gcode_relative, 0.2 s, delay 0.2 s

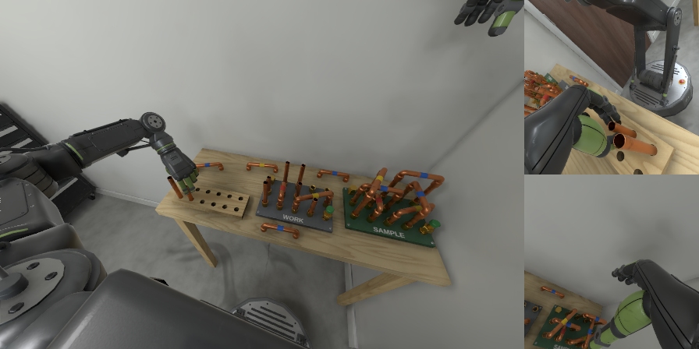R 552 -180 522, 0 0 -100, 100 -4 0, 96, tips 15 -12 123, 21 106 124, 4 106 125, -13 107 122, -28 104 102. L 371 400 78, -1 -3 -100, 42 91 -4, 17, tips 15 -30 124, 24 -62 126, 6 -63 125, -10 -40 66, -21 -39 60. Base. Camera 99 27 560, 64 22 -74, 32 -95 0

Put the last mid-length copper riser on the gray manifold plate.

T2 G91 G1 X-0.5 Y-0.2 Z0.1 A0.0 B0.0 C-0.2 S4.9
T2 M100 (thumb) 0.0 0.5 0.1
T2 M100 (index) 0.1 0.6 -0.3
T2 M100 (middle) 0.0 3.2 0.0
